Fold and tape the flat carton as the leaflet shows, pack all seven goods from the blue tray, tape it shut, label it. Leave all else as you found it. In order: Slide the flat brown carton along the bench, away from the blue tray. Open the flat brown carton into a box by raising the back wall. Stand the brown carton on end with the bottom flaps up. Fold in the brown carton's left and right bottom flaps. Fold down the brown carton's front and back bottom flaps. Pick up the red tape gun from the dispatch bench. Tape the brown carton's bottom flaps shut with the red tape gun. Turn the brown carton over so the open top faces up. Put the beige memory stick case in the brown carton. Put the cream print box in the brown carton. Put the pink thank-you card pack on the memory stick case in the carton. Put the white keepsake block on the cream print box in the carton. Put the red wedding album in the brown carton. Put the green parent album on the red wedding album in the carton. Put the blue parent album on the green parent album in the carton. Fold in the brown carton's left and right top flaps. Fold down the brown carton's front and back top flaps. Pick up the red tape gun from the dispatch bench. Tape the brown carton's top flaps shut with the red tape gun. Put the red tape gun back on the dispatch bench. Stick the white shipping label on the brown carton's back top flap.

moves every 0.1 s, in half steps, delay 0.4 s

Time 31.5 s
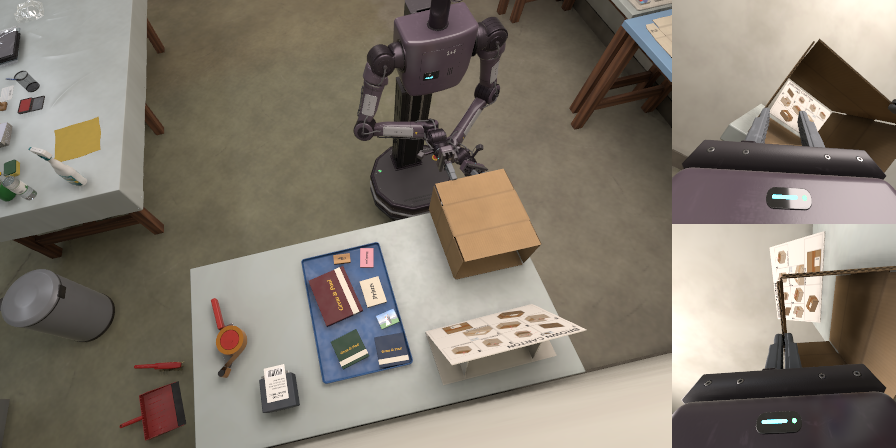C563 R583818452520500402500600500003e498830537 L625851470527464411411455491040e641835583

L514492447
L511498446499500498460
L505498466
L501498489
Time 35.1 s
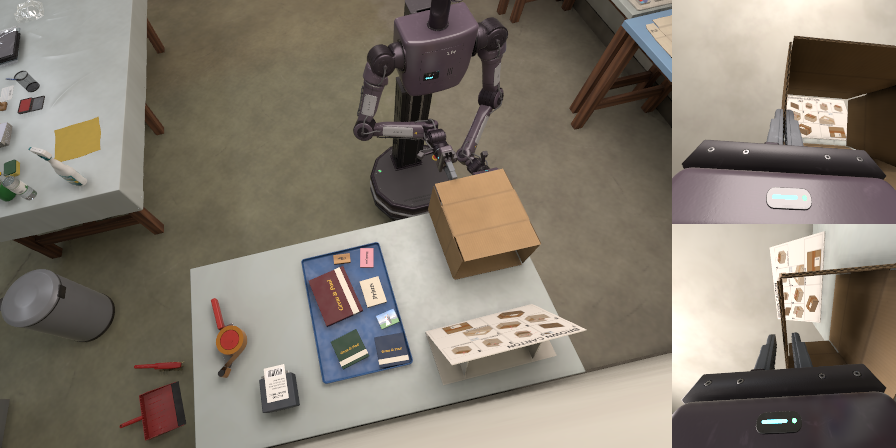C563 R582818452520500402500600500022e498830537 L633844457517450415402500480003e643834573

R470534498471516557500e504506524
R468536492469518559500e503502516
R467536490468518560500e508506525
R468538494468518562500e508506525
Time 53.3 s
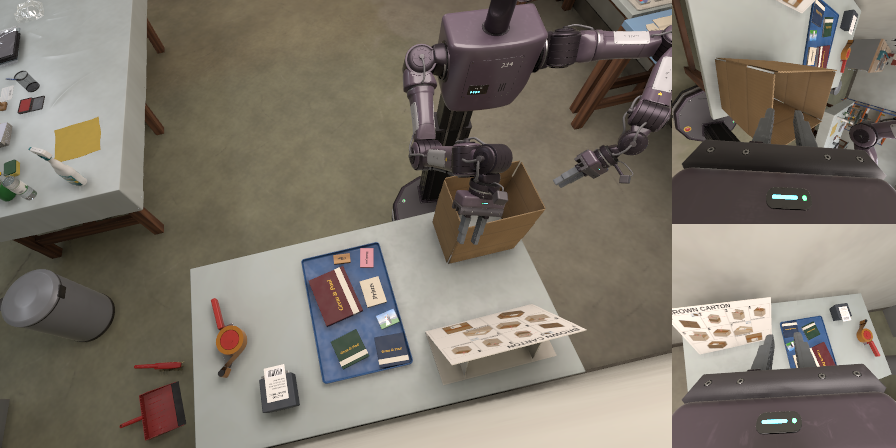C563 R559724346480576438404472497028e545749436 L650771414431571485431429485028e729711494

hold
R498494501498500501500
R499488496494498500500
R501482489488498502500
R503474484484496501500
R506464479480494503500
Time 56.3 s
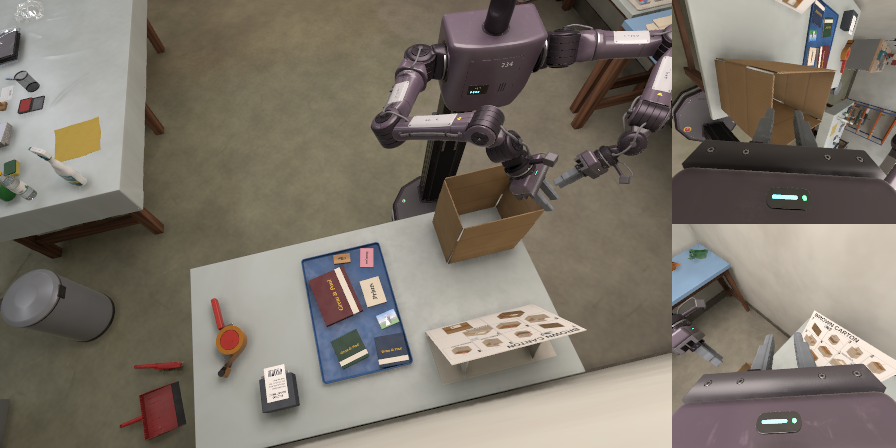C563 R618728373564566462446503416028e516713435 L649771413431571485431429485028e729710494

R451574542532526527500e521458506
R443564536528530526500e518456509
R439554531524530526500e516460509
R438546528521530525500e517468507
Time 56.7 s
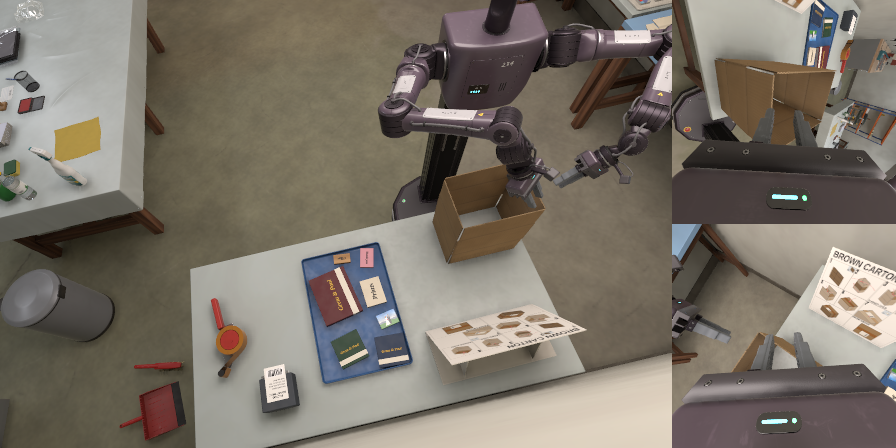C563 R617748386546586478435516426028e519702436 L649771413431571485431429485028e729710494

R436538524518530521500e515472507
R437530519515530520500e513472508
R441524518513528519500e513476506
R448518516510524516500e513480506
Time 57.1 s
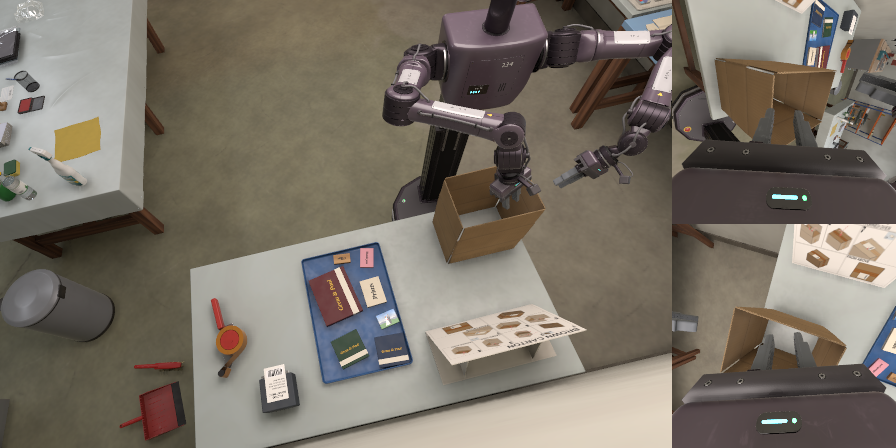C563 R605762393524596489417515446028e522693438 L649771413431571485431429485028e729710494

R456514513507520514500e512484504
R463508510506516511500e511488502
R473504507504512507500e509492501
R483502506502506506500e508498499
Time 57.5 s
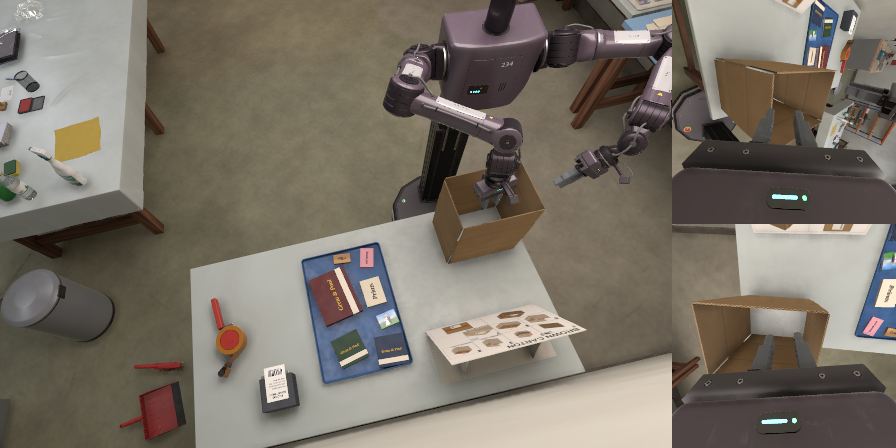C563 R592769397508600497406507468028e524687440 L649771413431571485431429485028e729710494

R491500503e508500499
R497500503500500500500e506500498
hold
hold
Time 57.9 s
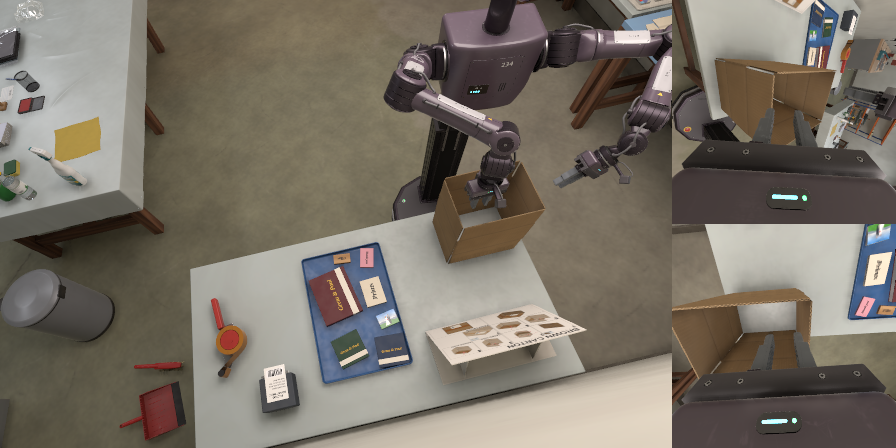C563 R585771399501600500402501479028e525684441 L649771413431571485431429485028e729710494

hold
hold
hold
R494500502
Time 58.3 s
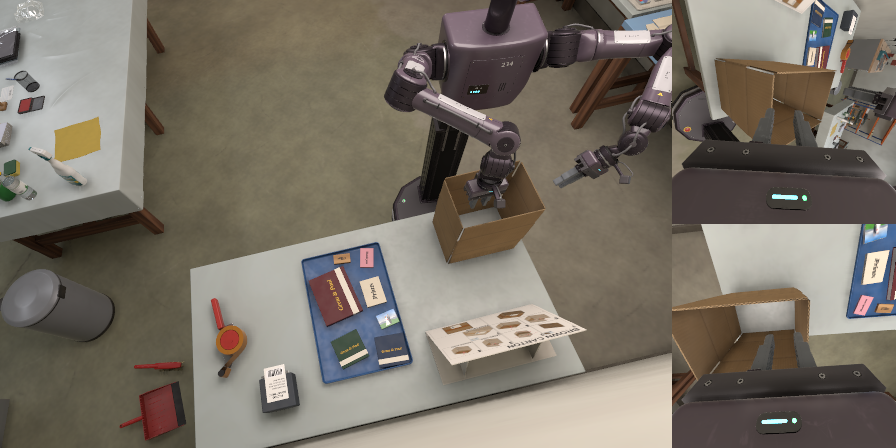C563 R585771399500600500402500479028e525683441 L649771413431571485431429485028e729710494

hold
R496498501
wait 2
R497544503500502500540 L497542503500500500472e500514487
R497580503500502500540 L498578505e498520482
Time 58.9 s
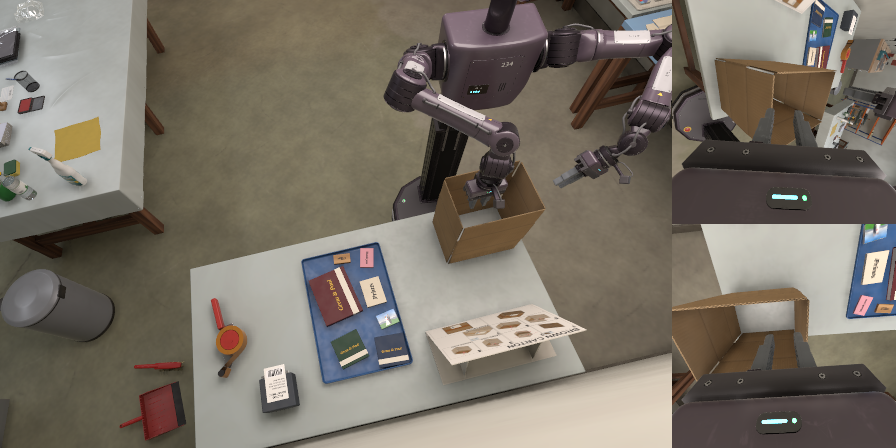C563 R584771398500600500402500479028e525683441 L649771413431571485431429485028e729710494

R499560503500500500540 L499558503e497512484
R498518501497500499540 L500518500
R498498505497500499540
R496496508500500500540 L496496508
R498496505500500500540
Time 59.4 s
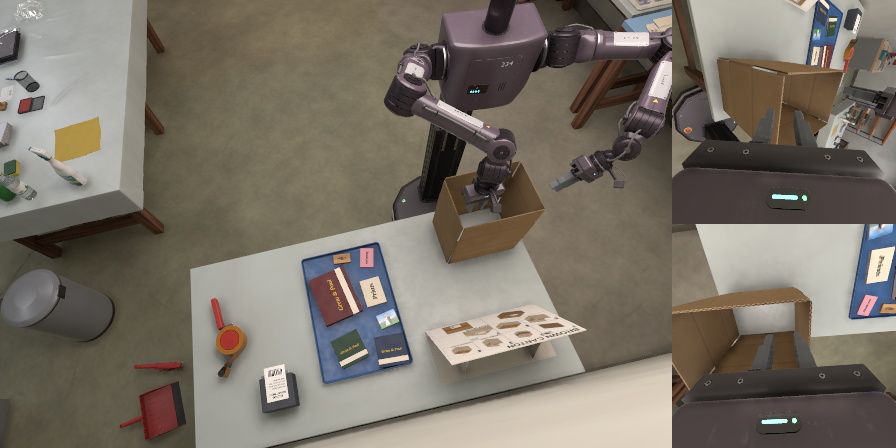C563 R584780399500600500402500480028e525688439 L649780414431571486431429485028e729713492

R496498501500500500540
R497500499500500500535
R498500501
hold
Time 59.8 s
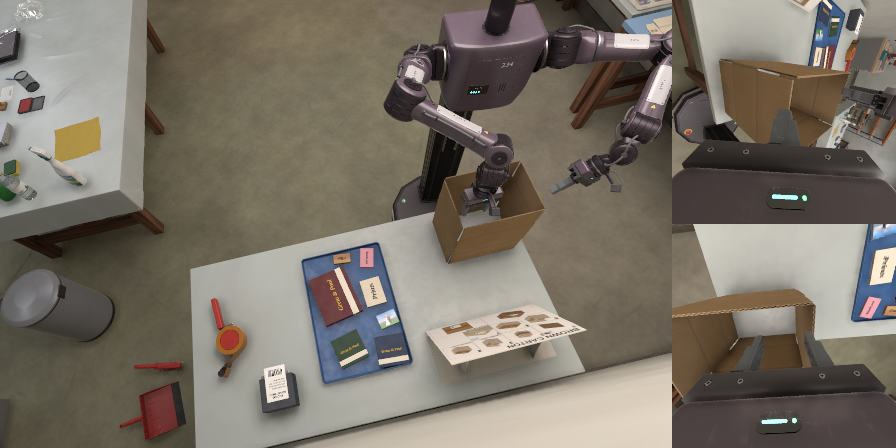C563 R584782399500600500402500480065e525689439 L649782413431571485431429485000e729713492

hold
hold
hold
R497520503 L487524500
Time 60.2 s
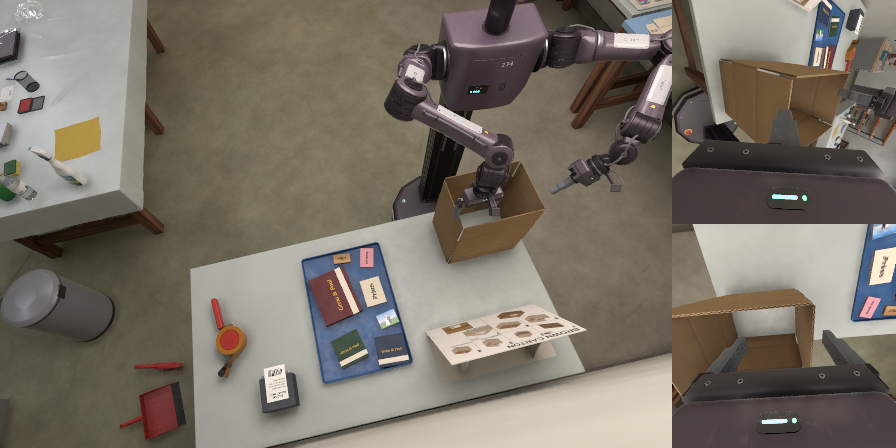C563 R584782398500600500402500480110e525689438 L649782413431571485431429485000e729713492

R497540503 L478548497
R508540504 L469548496
R522530507 L460536495
R536520513 L451524493
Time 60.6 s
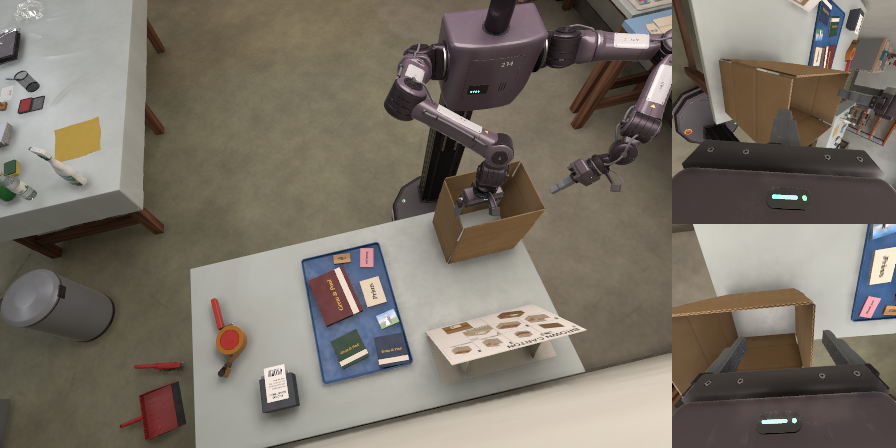C563 R584782399500600500402500480110e525689438 L649782414431571485431429485000e729713492

R546512516 L447516493
R550514517 L447520493
R549522515 L449532492
R546530512 L458544493e476504449
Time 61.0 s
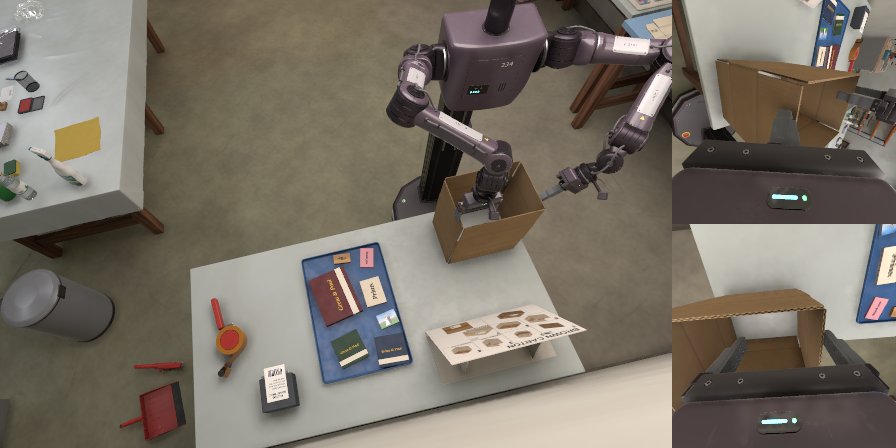C563 R586790399500600500402500480110e527693436 L643792412431571486431429485000e727714485

R544538510 L469550496e476508455
R537546510 L483548499
R531552511 L494546502
R522554507 L508530506
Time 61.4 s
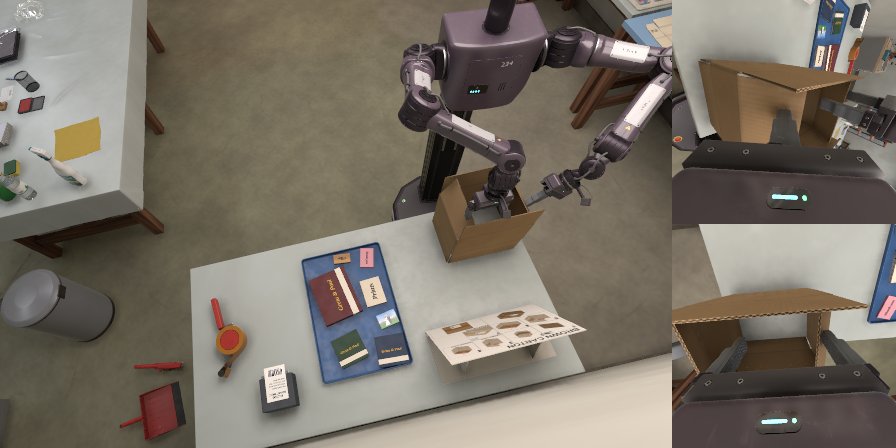C563 R597794402499600500402499480110e536696434 L632797410430570485431429485000e723715475

R515554506 L519512513e506512511
R506542504 L526488521e520508529
R499530504 L523466524
R498516505 L511474520
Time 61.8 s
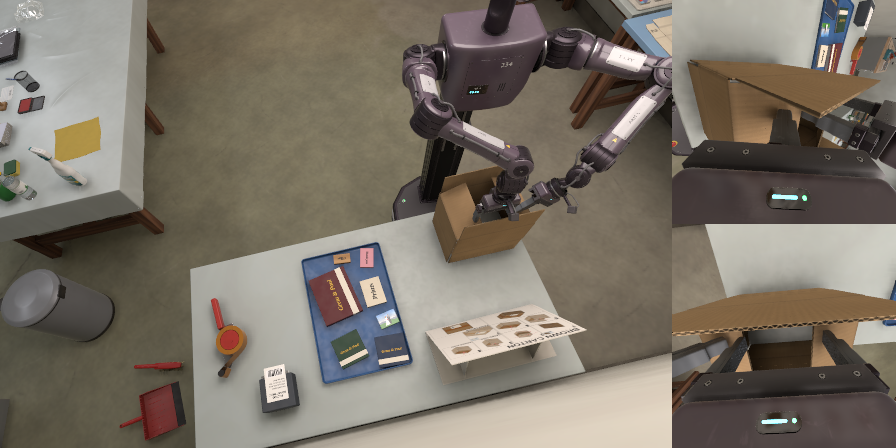C563 R605804403499600500402499480110e544702431 L626806409430570485432429486000e719717468

L501488508
hold
hold
hold
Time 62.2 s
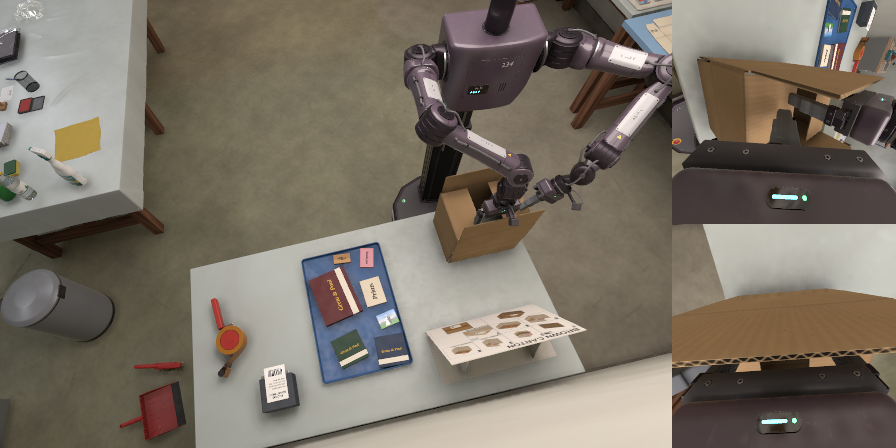C563 R607812404499600500402499480110e547708430 L632804412431571485431429485000e723718475

hold
L492480539505500477500
L487460574509502452500
L483452586510502444500
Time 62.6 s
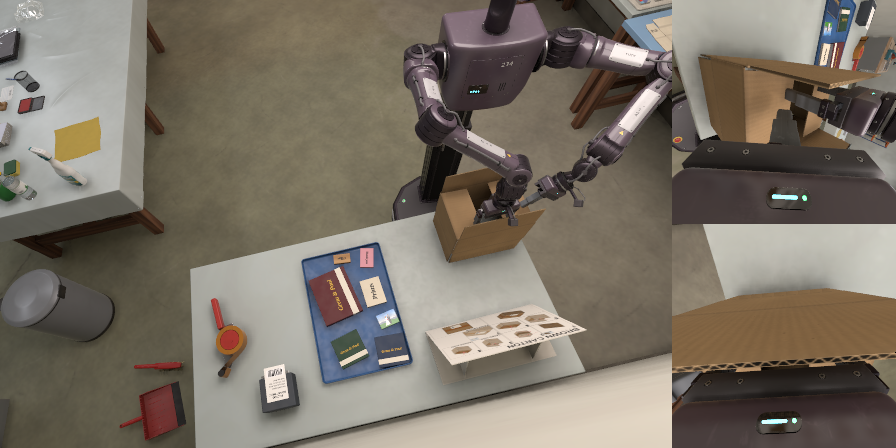C563 R607813404500600500402500480110e547708430 L632803413431571485431429485000e723718476

L482450584512502443500
L478446573512502443500e415412411
L475442562512502443500
L471446558510500450500
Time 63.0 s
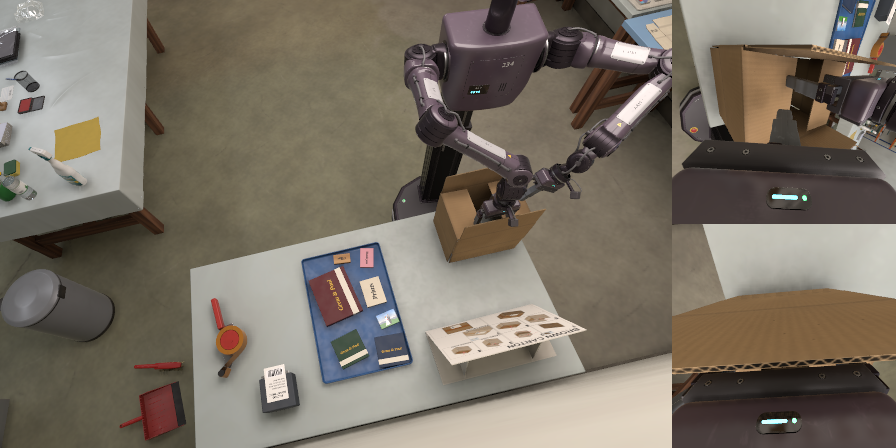C563 R607813404500600500402499480110e547708430 L631799421443582488420442483000e723714475

L470458561508500461500
L479482556503500478500
L490508544
L498526526
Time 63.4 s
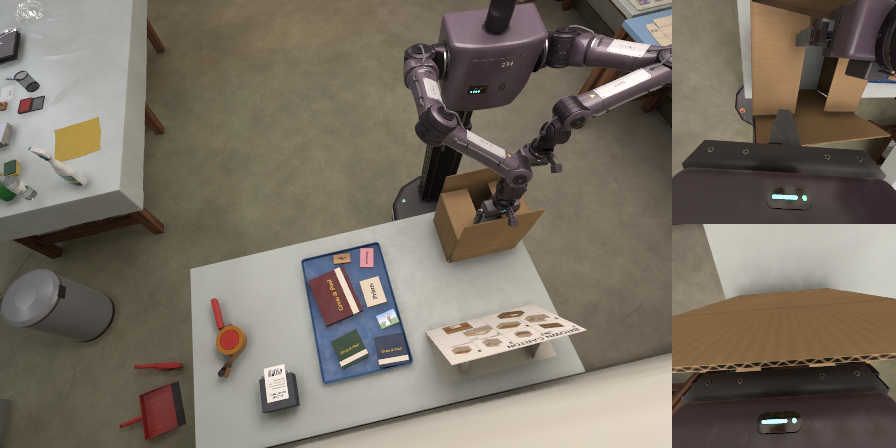C563 R607813404500600500402500480110e547708430 L627787436482598497404481481000e706696458

L499532509
L499520503
L497512499
L503514478502500499500
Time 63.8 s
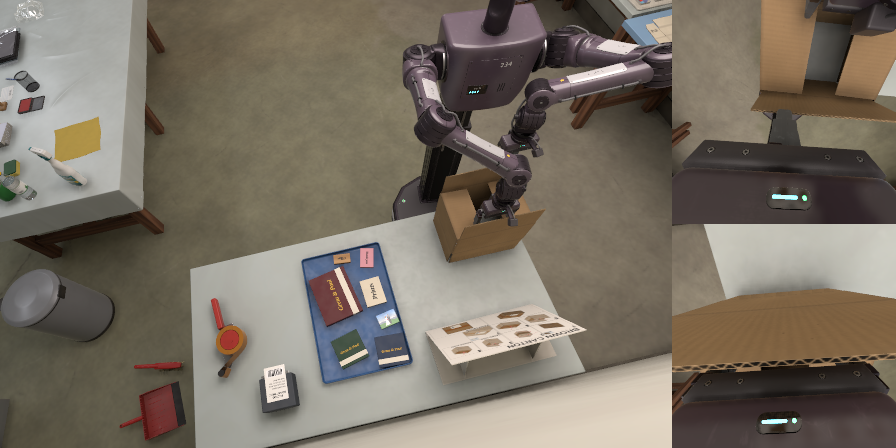C563 R607813404500600500402500480110e547708430 L622783447500600499402500480000e691689450

L506516456
L510522448e506510498
L510526448e501510496
L508530451
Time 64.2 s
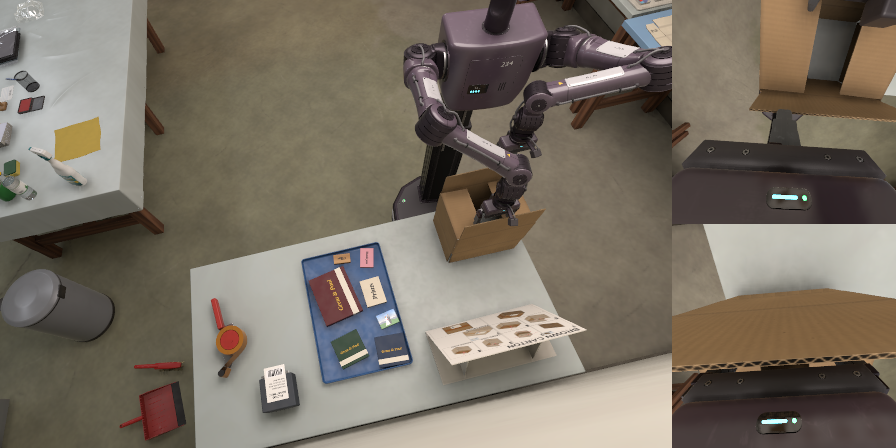C563 R607813404500600499402500480110e547708430 L622786448500600499402500480000e690690449

L508536455
L505542460
L505546465
L505548471
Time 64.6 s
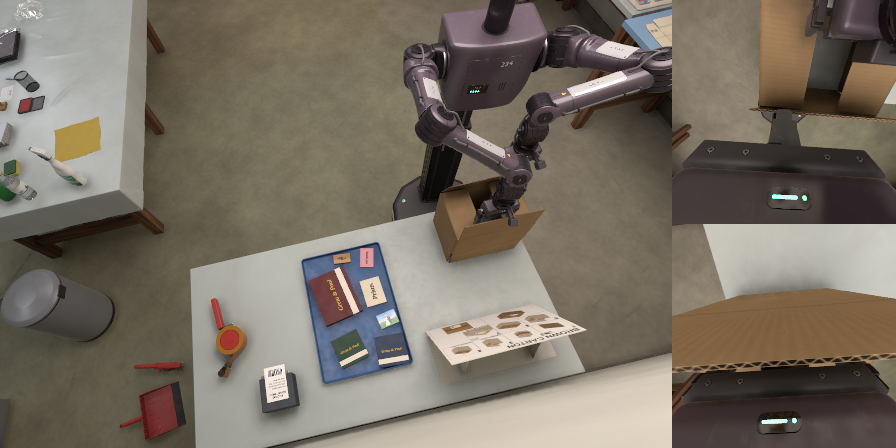C563 R607813404500600500402500480110e547708430 L624789437500600500402500480000e691692449

L502552476
R496500501 L502554482
R496494501 L501552489
R492462501 L500538494
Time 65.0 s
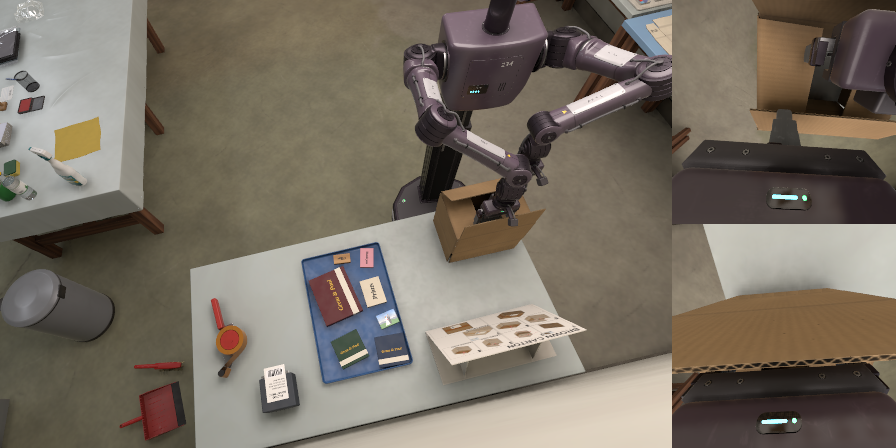C563 R607813404500600500402500480110e547708430 L626797428500600500402500480000e690696446

R485428499500500500474e482454508 L497520499
R477410495e475442513 L499508503
R471406489500500500460
R466410480500500500460
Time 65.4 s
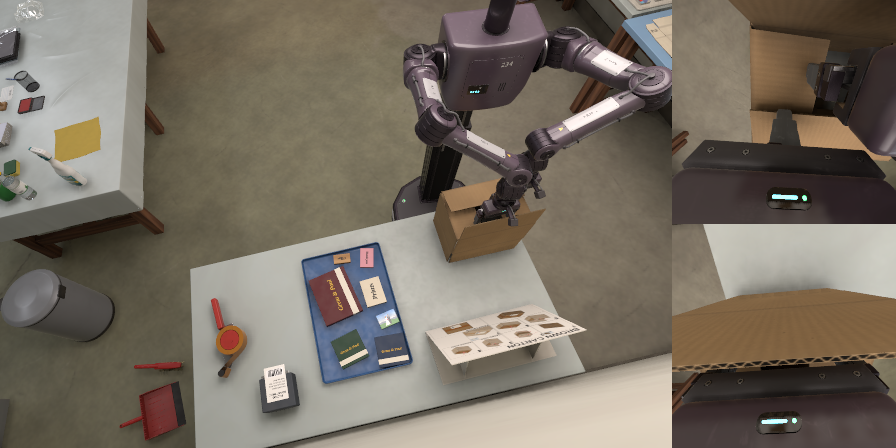C563 R607812404500600500402500480110e547708430 L627808423500600500402500480000e688703443

R466422474500500500460
R476446466500500500460
R490472459500500500460
R502494461500500500460
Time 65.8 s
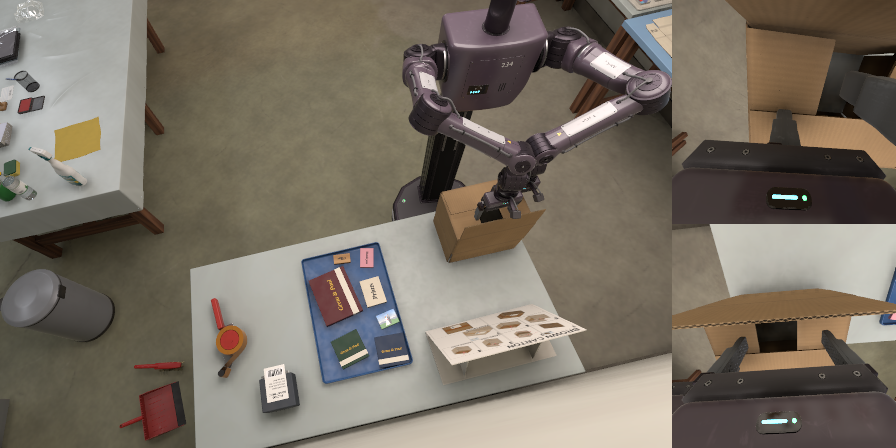C563 R603794402500600500402500480100e541696433 L627810423500600500402500480000e688704443

R504510469500500500460
R503526484500500500472
R499534496
R499522503
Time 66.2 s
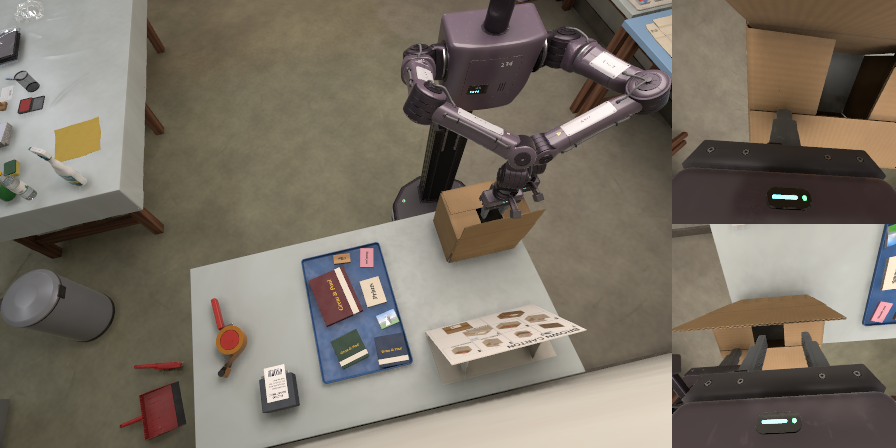C563 R598782394500600500402500480043e539691435 L627810423501600500402500480000e688704443

R498512505
L498502501
hold
hold
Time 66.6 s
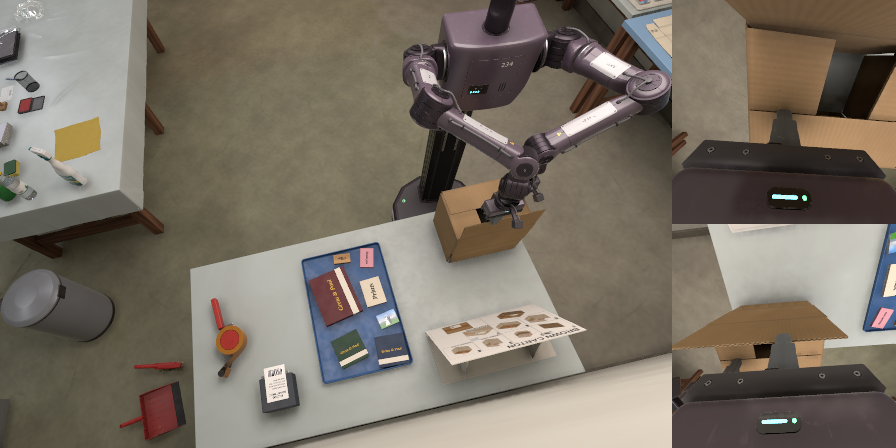C563 R599786389500600500402500480000e542694434 L627810423500600500402500480000e688704443

hold
R498512507 L498500501
R493514523 L497500510
R490516544 L496500518
R487520555 L494500521
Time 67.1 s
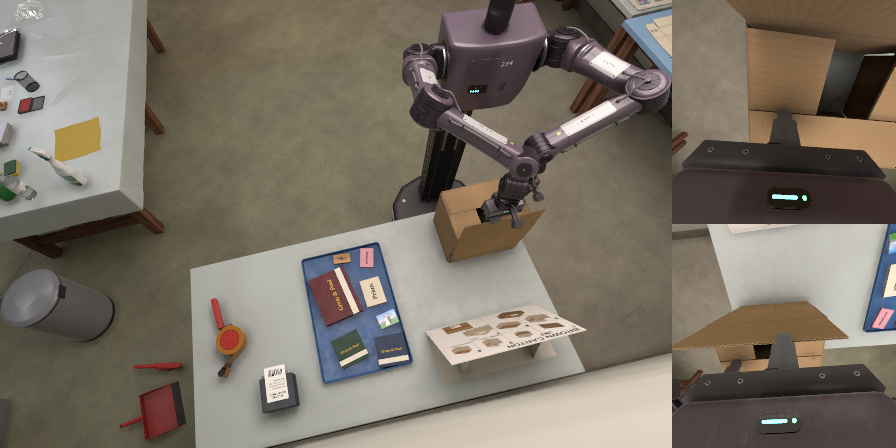C563 R599786390500600500402500480000e542694434 L627810423500600500402500480000e688704443

R488524557 L494500519e496496499
R487532555e481508500 L496500512
R488538551
R490546544 L499502503
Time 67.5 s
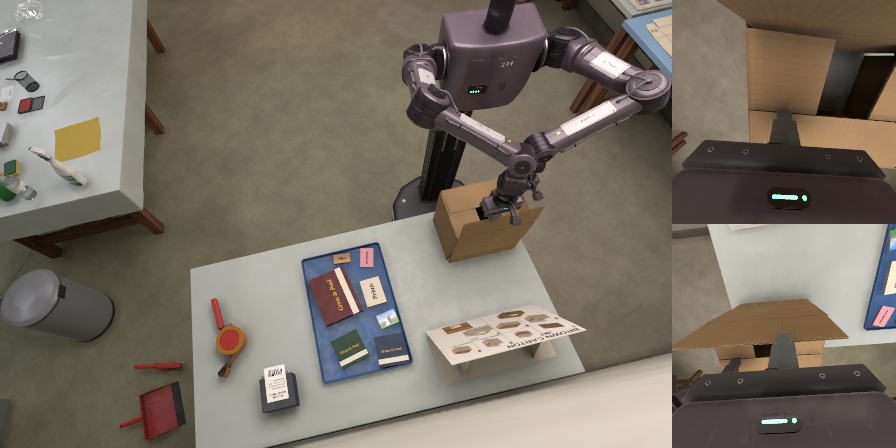C563 R599786393500600499402500480000e539693434 L627810425500600500402500480000e688704443

R490548539
R491548535
R491548530
R492550526
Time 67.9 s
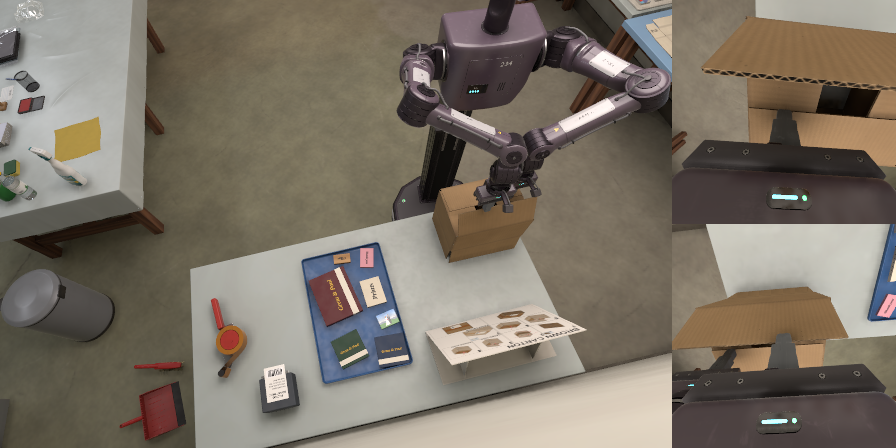C563 R596790405500600499402500480000e533693435 L626810427500600499402500480000e687703443

R494550521
R495552516
R496550512
R498532505
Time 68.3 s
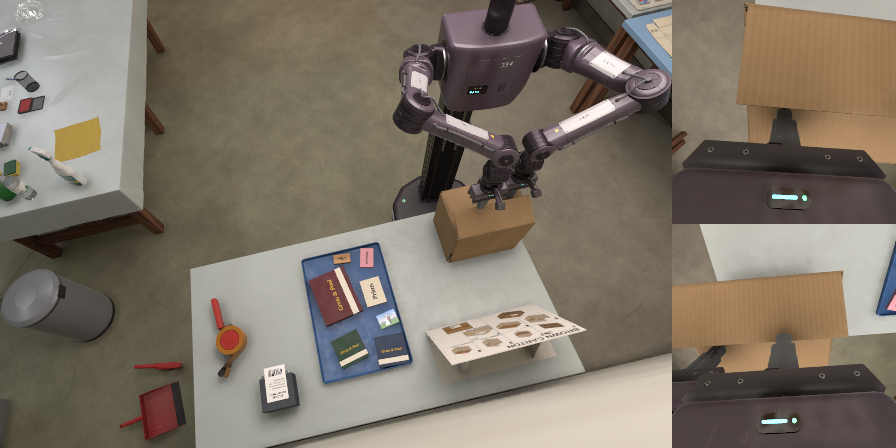C563 R595799412500600500402500480000e531698434 L626810427500600499402500480000e687703443

R499506503 L499496504
R499466496 L497470510
R502434487 L497442516
R504420475e504454511 L496430527
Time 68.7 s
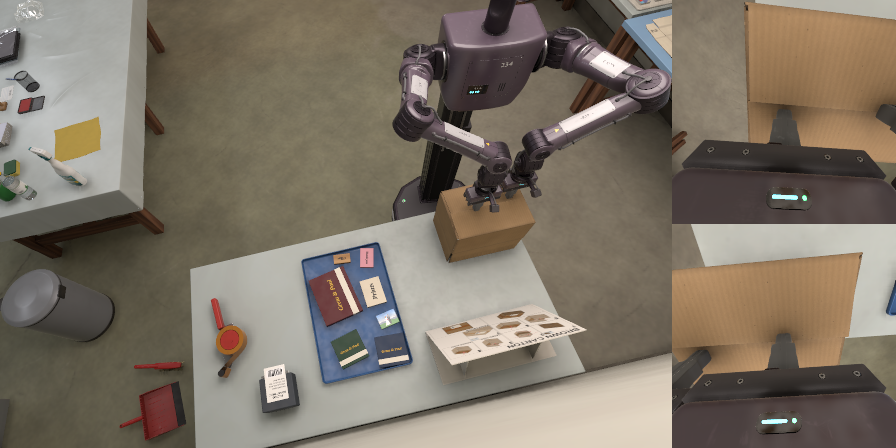C563 R594810415500600500402500480000e531704432 L626810427500600500402500480000e687703443

R505416471 L494424532
R503406478 L495404523
R502404489 L498394511e510436535
R499440498 L498430507e500450525
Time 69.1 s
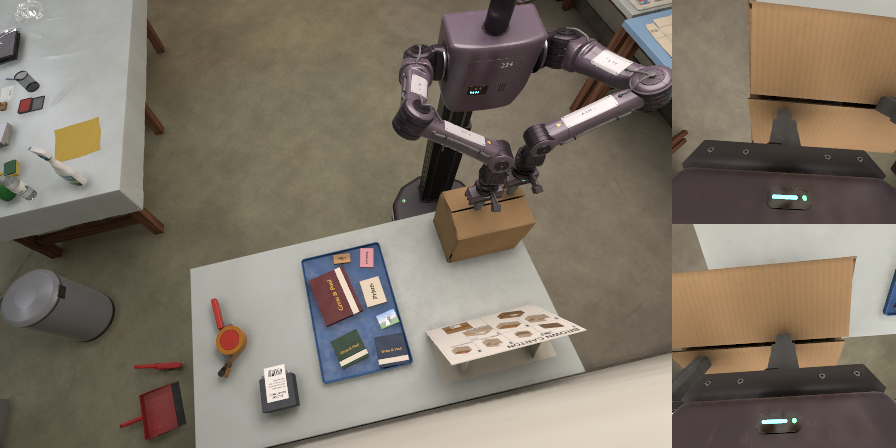C563 R595803413500600500402500480000e531701433 L626804429500600500402500481000e689700444

R499480503 L498474507
hold
hold
hold
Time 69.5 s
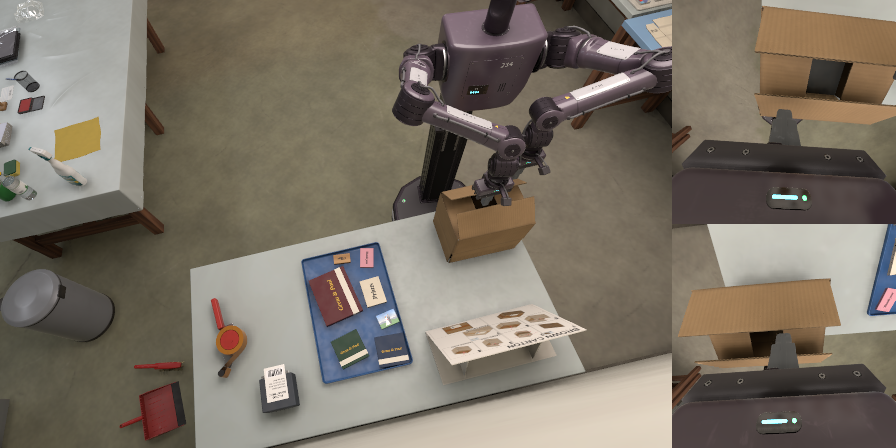C563 R596784408500600500402500480000e530690437 L625784433500600500402500480000e692689451

L499500503
hold
R499498504
hold
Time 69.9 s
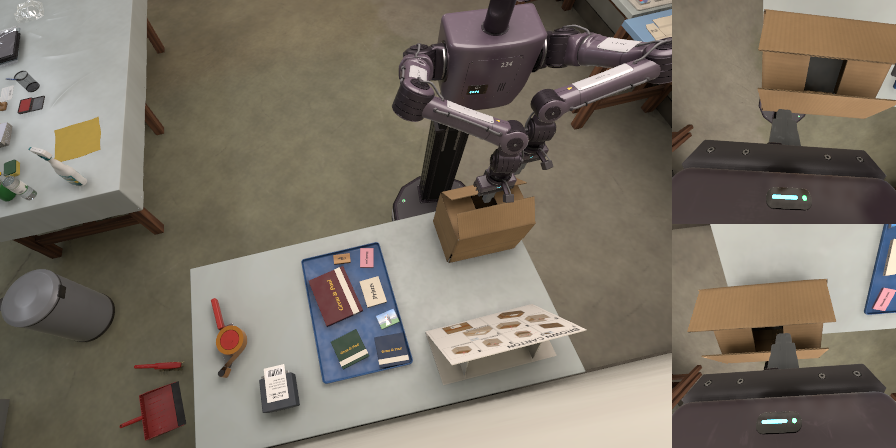C563 R596781408500600500402500480000e530689437 L625781433500600500402500480000e692686452

hold
hold
L499500503 B501499500
B503495499
